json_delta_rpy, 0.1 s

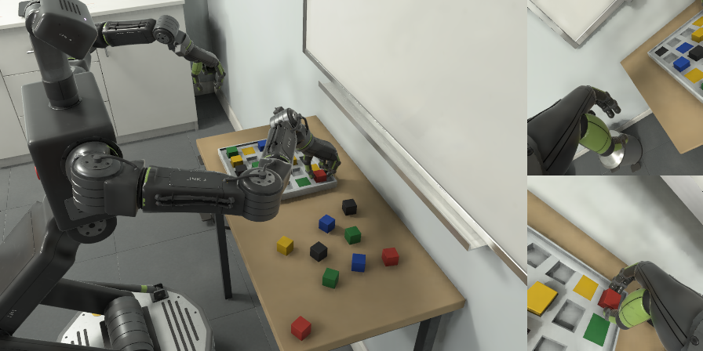R 615 -81 797, 1 1 -100, 100 -9 1, 30, tips 16 25 124, 24 70 125, 7 70 125, -10 43 56, -22 42 51. L 442 339 912, 0 0 -100, -100 9 0, 37, tips 15 -21 124, 23 -73 125, 6 -73 125, -10 -41 66, -21 -39 59. Base. Camera 45 -1077 1669, 30 74 -61, 92 -40 -3

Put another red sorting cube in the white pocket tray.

{"right": {"position": {"x": -2.3, "y": -5.9, "z": 8.1}, "rotation": {"roll": -0.1, "pitch": 0.1, "yaw": 0.5}, "grip": 0.37}, "left": {"grip": 0.38}}
